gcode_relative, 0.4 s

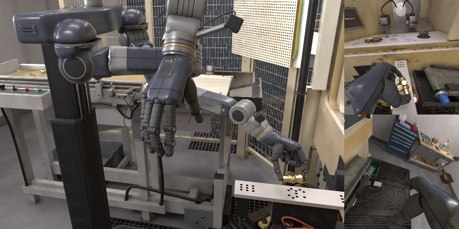R 446 -492 1237, 17 8 -98, -33 -94 -13, 96, tips 15 -12 123, 21 106 124, 4 106 125, -13 107 122, -28 104 102. L 696 -171 964, 20 -53 -82, -97 -24 -8, 32, tips 17 -13 124, 17 -76 125, 6 -46 62, -10 -43 56, -22 -42 51. Camera 556 -975 1480, -24 89 -39, 97 25 -3

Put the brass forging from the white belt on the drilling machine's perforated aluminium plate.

T2 G91 G1 X1.7 Y-0.6 Z-17.1 A0.0 B0.0 C0.0 S17.5
